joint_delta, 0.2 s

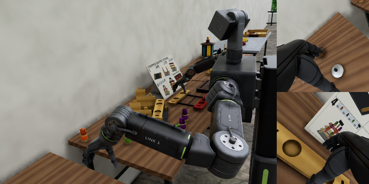R joints 64 90 -89 87 81 -28 15, 459 -562 59, 0 0 -100, 98 -17 0, 80, tips 13 -7 104, 17 85 105, 3 86 105, -10 86 102, -24 83 88. L joints 121 106 -104 101 88 -71 -4, 400 549 251, 0 0 -100, -100 0 0, 81, tips 13 10 103, 18 -89 104, 3 -90 105, -11 -90 102, -24 -88 86. Torso joints 736. Base. Camera -9 1044 728, 43 -83 -36, -90 -42 -9

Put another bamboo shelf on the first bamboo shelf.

R486485490486492524510492t500506501i500496500m500497500r500497500l500487504 L500500500500500500500500
